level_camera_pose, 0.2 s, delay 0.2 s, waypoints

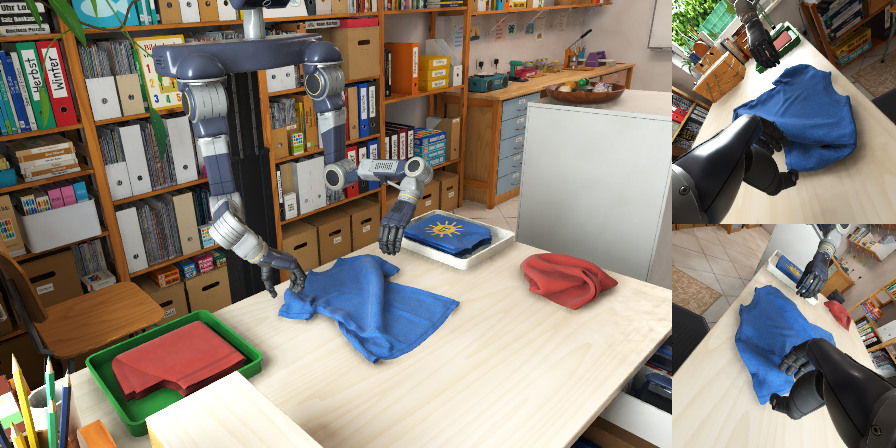R -165 646 1144, 4 100 3, 86 -5 50, 37, tips 15 21 124, 21 72 125, 4 73 126, -12 73 121, -28 75 109. L 130 647 1367, -4 100 -4, 64 5 77, 36, tips 15 -21 124, 21 -72 125, 4 -72 125, -13 -73 122, -27 -75 109. Base. Camera 717, -2 38 92, 100 5 0
R459662536504600503586495550037t500500500i500500500m500500500r500500500l500500500 L532662592496600496564505577036t500500500i500500500m500500500r500500500l500500500 B500500500

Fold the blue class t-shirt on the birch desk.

R459663535504600503583495555037t500501501i500501500 L534663590496600496568505573036t500499500l500501500 B501500500
